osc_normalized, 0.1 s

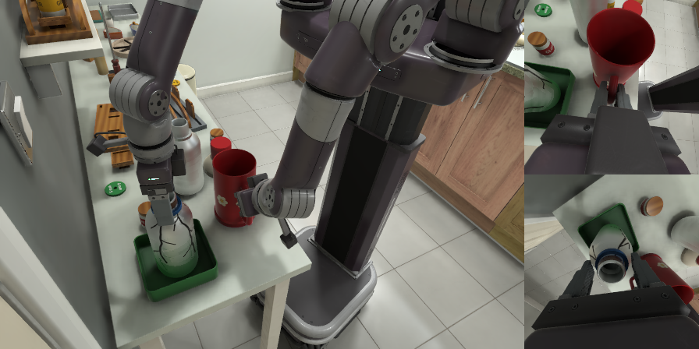R 550 -51 995, -1 0 -100, -54 -84 1, 67. L 381 -13 925, -21 -69 -69, -96 29 0, 18. Base. Camera 718 369 1454, -52 -53 -67, -74 67 4

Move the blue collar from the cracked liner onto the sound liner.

[0.000, 0.000, 0.000, 0.000, 0.000, 0.000, -0.05, 0.000, 0.000, 0.000, 0.000, 0.000, 0.000, 0.99, 0.000, 0.000, 0.000]
